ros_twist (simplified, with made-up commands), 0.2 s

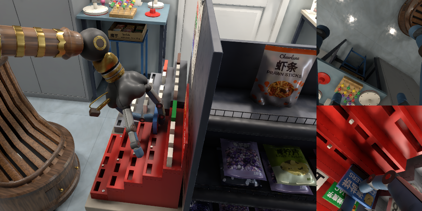R 865 -187 148, 52 8 -85, -19 98 -2, 195, tips 0 -142 158, -14 1 157, 0 140 160, -33 -1 185. L 426 613 404, 0 0 -100, 0 -100 0, 195, tips 0 110 179, 110 0 179, 0 -110 179, -110 0 179. Camera 1040 -727 665, -21 75 -62, 96 29 4

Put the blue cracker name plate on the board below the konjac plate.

right_twist: {linear: {x: 0.001, y: 0.000, z: -0.016}, angular: {x: 0.00, y: 0.00, z: 0.00}}
right_gripper: {position: 0.195}
right_thumb: {thumb_x: 0.000, thumb_y: 0.000, thumb_z: 0.000}
right_index: {index_x: 0.000, index_y: 0.000, index_z: 0.000}
right_middle: {middle_x: 0.000, middle_y: 0.000, middle_z: 0.000}
right_ring: {ring_x: 0.000, ring_y: 0.000, ring_z: 0.000}
left_twist: {linear: {x: 0.000, y: 0.000, z: 0.000}, angular: {x: 0.00, y: 0.00, z: 0.00}}
left_gripper: {position: 0.195}
left_thumb: {thumb_x: 0.000, thumb_y: 0.000, thumb_z: 0.000}
left_index: {index_x: 0.000, index_y: 0.000, index_z: 0.000}
left_middle: {middle_x: 0.000, middle_y: 0.000, middle_z: 0.000}
left_ring: {ring_x: 0.000, ring_y: 0.000, ring_z: 0.000}
